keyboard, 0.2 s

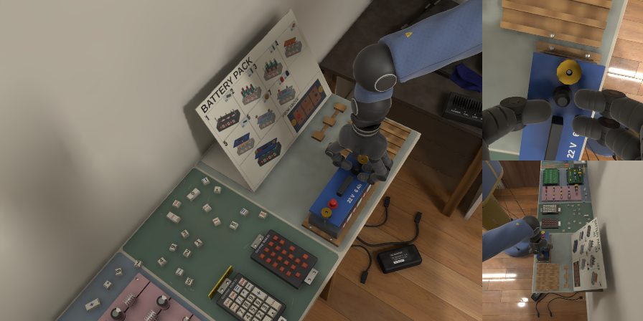R 198 995 603, 0 100 0, 88 0 -48, 21, tips 0 -23 158, 15 21 160, -15 21 160. Base. Camera 1092, -8 83 55, 100 9 0

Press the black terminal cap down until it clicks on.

> r2 w1
